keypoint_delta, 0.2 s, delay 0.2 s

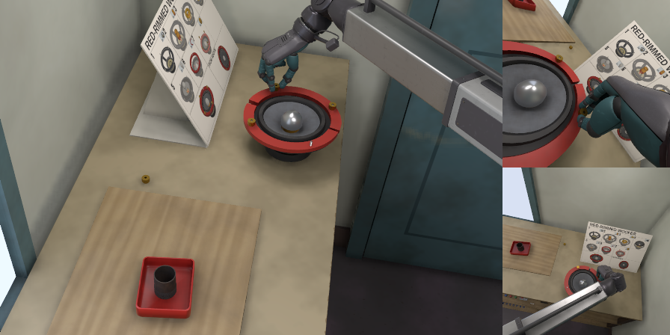R 123 943 1264, 1 100 -1, -97 1 -23, 10, tips 15 35 121, 24 60 122, 6 59 122, -8 30 74, -16 31 64. Base. Camera 1059, 5 70 72, 100 -7 0

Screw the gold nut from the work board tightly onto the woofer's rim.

R500500498486500482513500520t502519492i499492498m499491496r500498494l500499495 B500500500
